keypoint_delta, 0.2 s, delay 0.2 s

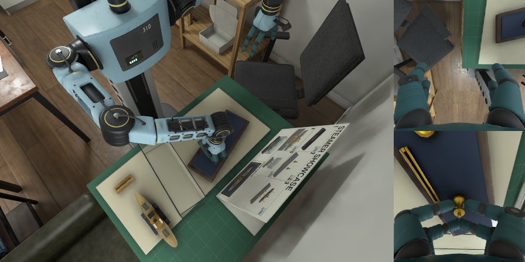R 55 829 305, -8 99 -6, 61 0 -80, 14, tips 19 -15 108, 19 15 108, -19 5 108, -19 -5 108. L 241 603 679, 0 100 0, -72 0 -69, 112, tips 19 66 131, 19 -66 131, -19 -66 131, -19 66 131. Base. Camera 1687, 0 90 44, 100 0 0

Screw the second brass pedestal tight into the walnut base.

R499502506527499518469500536t500512492i500482486m500485486r500514487 L500500500500501500500501500 B500500500
